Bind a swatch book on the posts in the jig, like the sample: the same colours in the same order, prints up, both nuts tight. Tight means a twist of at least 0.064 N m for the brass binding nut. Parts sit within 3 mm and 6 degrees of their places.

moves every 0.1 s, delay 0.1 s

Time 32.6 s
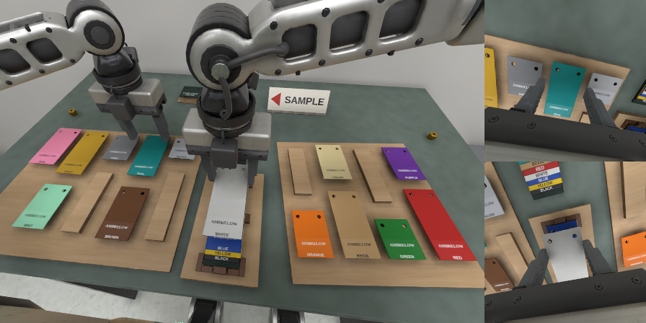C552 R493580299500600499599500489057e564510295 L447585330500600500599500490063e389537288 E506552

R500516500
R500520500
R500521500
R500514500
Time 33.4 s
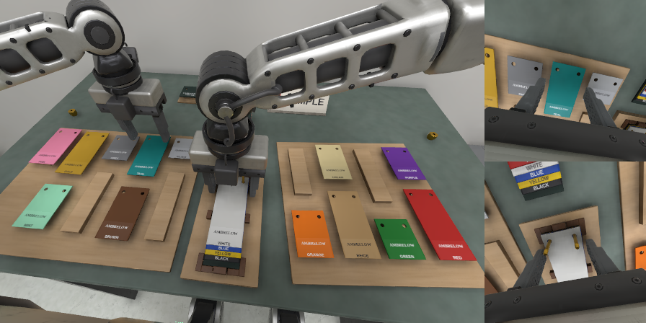C552 R493590299500600499599500489066e563516297 L447585330500600500599500490063e389537288 E506552

R500499500
R500493500
R501485500
R505474499
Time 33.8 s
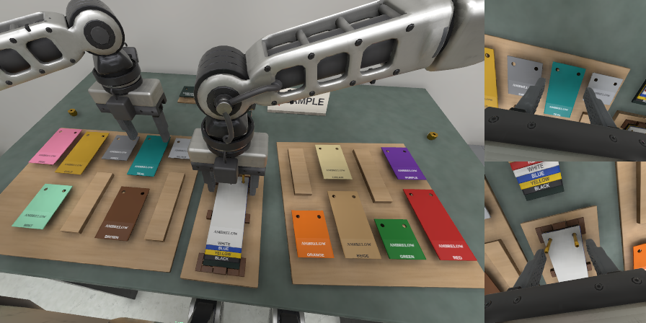C552 R494588299500600499599500489066e563515297 L447585330500600500599500490063e389537288 E506552

R512468499
R527477498e529485490
R542491497500499500500e542492487
R549498496500498500500e549497483 L500500500
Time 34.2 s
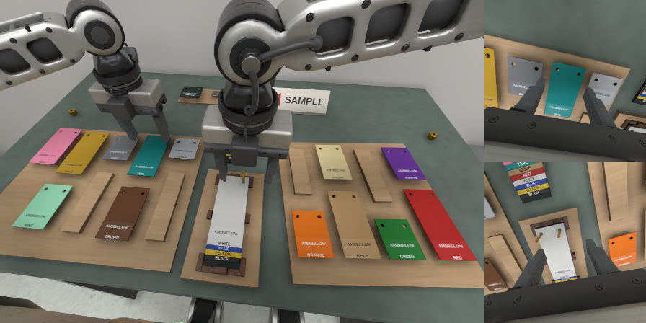C552 R502578298500600500599500489066e570509294 L447585330500600500599500490063e389537288 E506552

R550500496
R550500497500499500500
R550500497500499500500
R549500496500499499500
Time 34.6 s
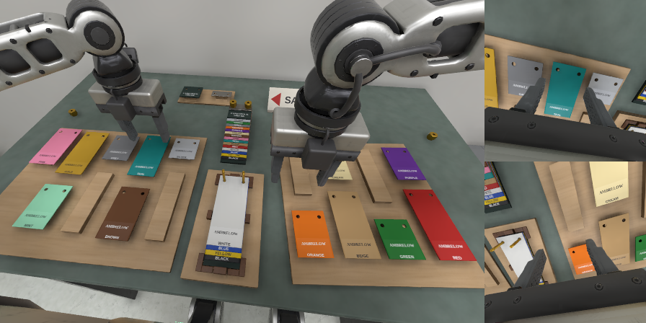C552 R524577297499600500600501491066e592509285 L447586330500600500599500490063e389537288 E506552

R549500496500498499500
R549500497e539507461
R550500496500499499500e535507458
R550501496500499499500e531511457
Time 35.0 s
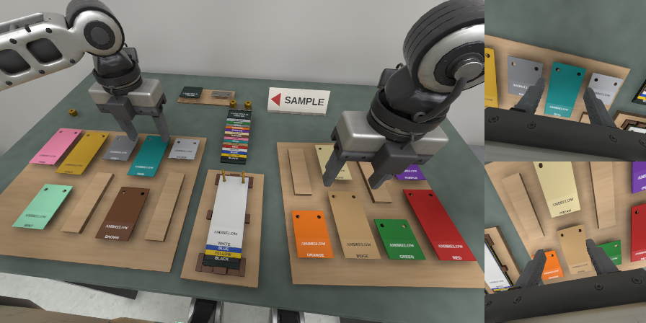C552 R546577295499600500600501493066e610513269 L447585330500600500599500490063e389537288 E506552

R549502497500498500500e526513456
R549506497
R548510496500499499500
R545513497500499499500
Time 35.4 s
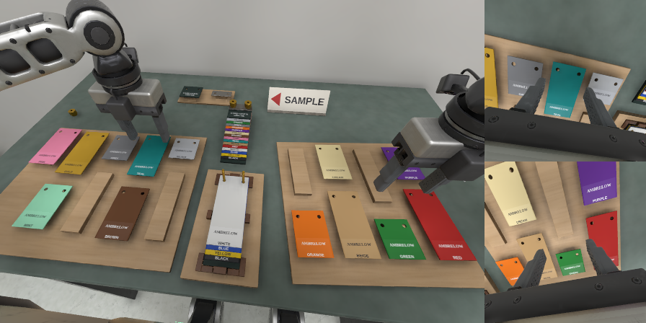C552 R570580293499600500600501496066e624521244 L447585330500600500599500490063e389537288 E506552

R540515497
R529513498500499499500
R517509499
R508504500
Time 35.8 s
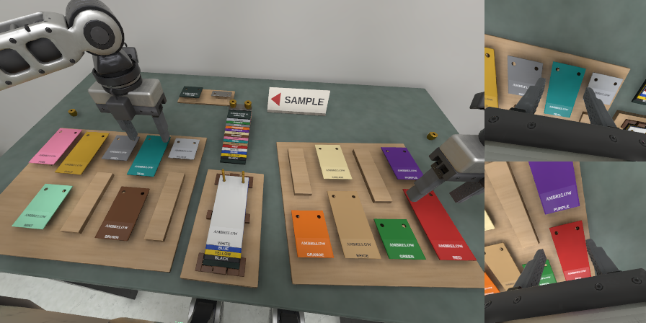C552 R583585292500600500600500497066e627525235 L447585330500600500599500490063e388537288 E506552

hold
hold
hold
R500508500
R500515500
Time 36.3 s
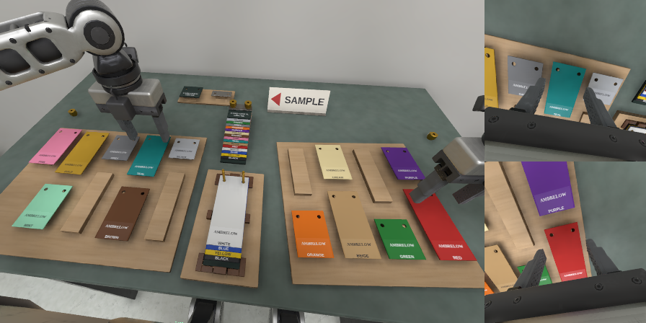C552 R584586291500600500600500497066e627526233 L447585330500600500599500490063e389537288 E506552

R500515501
R499510501
R499506500
hold
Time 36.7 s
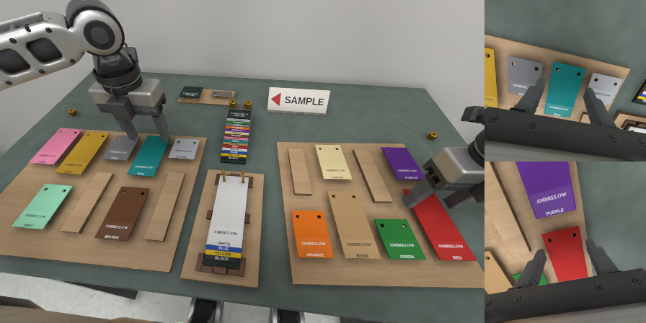C552 R584592292500600500600500497066e627527234 L447585330500600500599500490063e389537288 E506552

R500501500
R500500500500500500488
hold
hold
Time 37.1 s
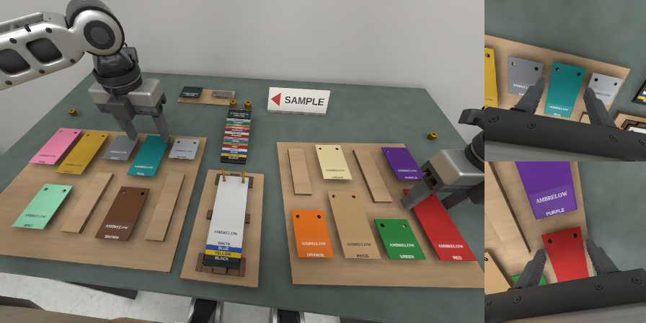C552 R584592292500600500600500497057e627527234 L447585330500600500599500490063e389537288 E506552

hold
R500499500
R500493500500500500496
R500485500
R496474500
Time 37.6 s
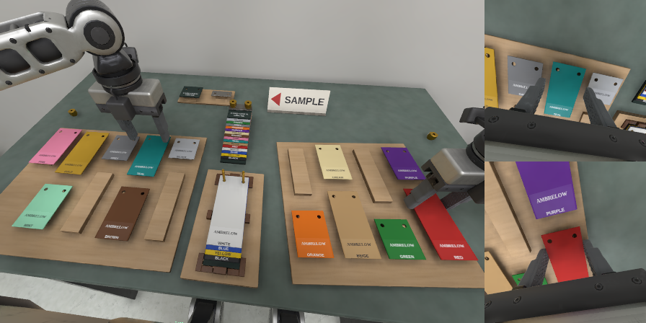C552 R584590292500600500600500497057e627527234 L447585330500600500599500490063e389537288 E506552

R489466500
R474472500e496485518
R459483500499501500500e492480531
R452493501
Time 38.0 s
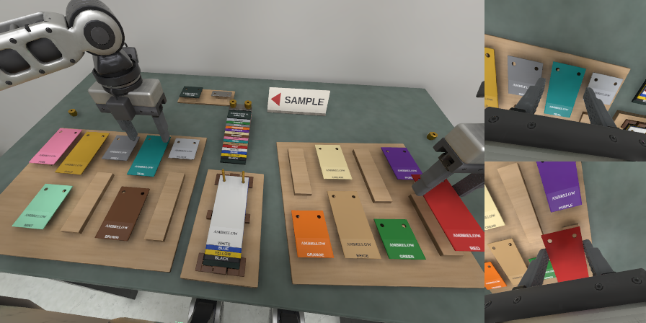C552 R578579292500600500600500497057e626523238 L447585330500600500599500490063e389537288 E506552

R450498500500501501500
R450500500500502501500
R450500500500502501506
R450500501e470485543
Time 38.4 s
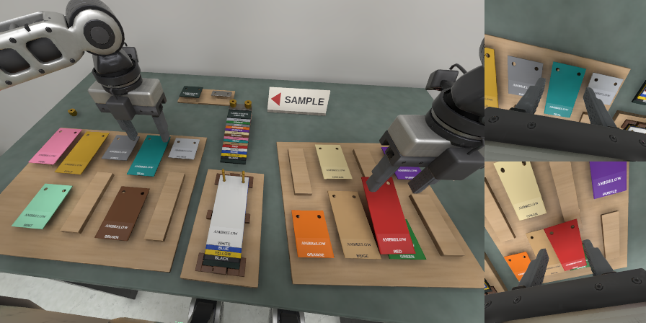C552 R557576292501600500600499495054e619516256 L447585330500600500599500490063e389537288 E506552

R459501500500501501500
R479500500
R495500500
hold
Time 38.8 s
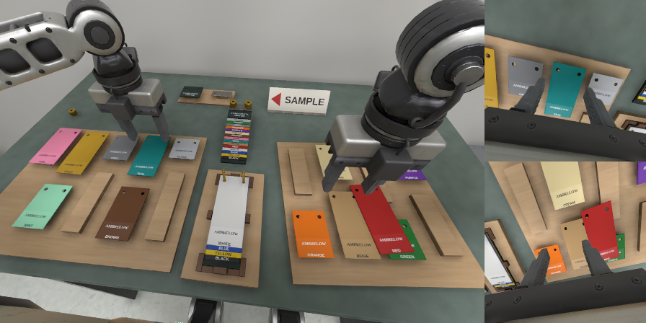C552 R540577292500600500600500493054e608511271 L447585330500600500599500490063e389537288 E506552

hold
R501500500500500500509
R505502500500499500500
R510505501500498500500
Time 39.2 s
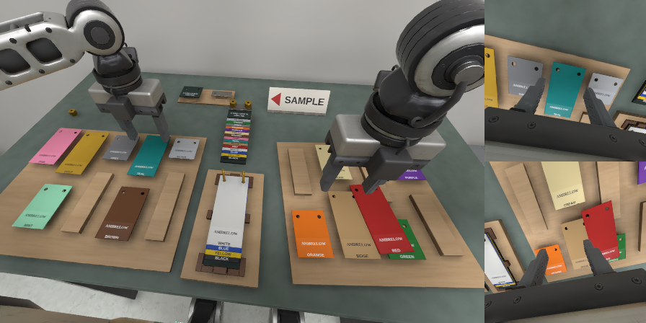C552 R540577292500600500600500493063e609511270 L447585330500600500599500490063e389537288 E506552

R519509503500496500500
R528512504500494500500
R532513504500493500500
R530513504500494499500
